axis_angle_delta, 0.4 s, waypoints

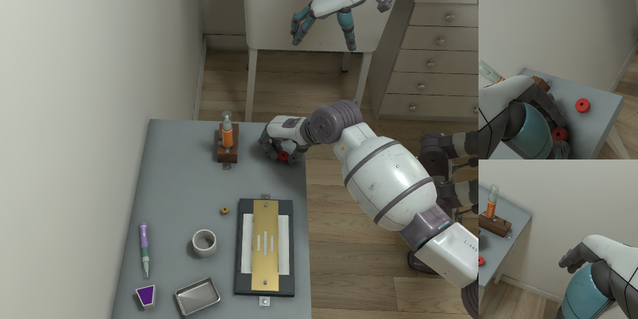R 598 65 177, 0 0 -100, 100 0 0, 119, tips 21 -14 152, 30 130 154, 6 130 155. L 649 326 21, 0 0 -100, -94 35 0, 23, tips 22 -37 153, 33 -80 155, 9 -80 154. Base. Camera 608 1097 1054, 12 -57 -81, -98 -20 0

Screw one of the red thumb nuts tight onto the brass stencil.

right position: 0.0 0.0 0.0
left position: -0.1 0.0 0.0; rotation: 0.04 -0.92 0.38 0.3; gripper: 0.5; thumb: 0.0 -0.8 -0.2; index: 0.0 0.4 -0.1; middle: 0.0 0.4 -0.1
